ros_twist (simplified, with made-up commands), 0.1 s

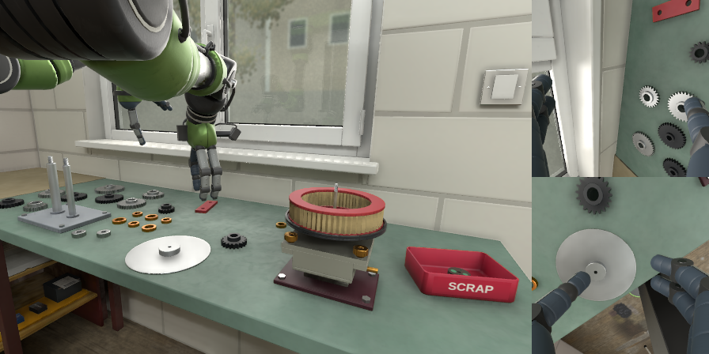R 363 -70 162, 0 -1 -100, -58 -82 1, 60, tips 0 -39 145, 12 38 147, -12 38 147. L 563 261 288, 69 1 -72, -72 1 -69, 126, tips 0 75 145, 12 -74 147, -12 -74 147. Base. Camera -121 -441 315, 89 41 -21, 42 -91 2

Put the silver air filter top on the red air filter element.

right_twist: {linear: {x: -0.037, y: 0.157, z: -0.164}, angular: {x: 0.03, y: 0.03, z: 0.17}}
right_gripper: {position: 0.061}
right_thumb: {thumb_x: 0.000, thumb_y: 0.000, thumb_z: 0.000}
right_index: {index_x: 0.000, index_y: 0.000, index_z: 0.000}
right_middle: {middle_x: 0.000, middle_y: 0.000, middle_z: 0.000}
left_twist: {linear: {x: 0.000, y: 0.000, z: 0.000}, angular: {x: 0.00, y: 0.00, z: 0.00}}
left_gripper: {position: 0.126}
left_thumb: {thumb_x: 0.000, thumb_y: 0.000, thumb_z: 0.000}
left_index: {index_x: 0.000, index_y: 0.000, index_z: 0.000}
left_middle: {middle_x: 0.000, middle_y: 0.000, middle_z: 0.000}
cmd_vel: {linear: {x: 0.000, y: 0.000}, angular: {z: 0.00}}
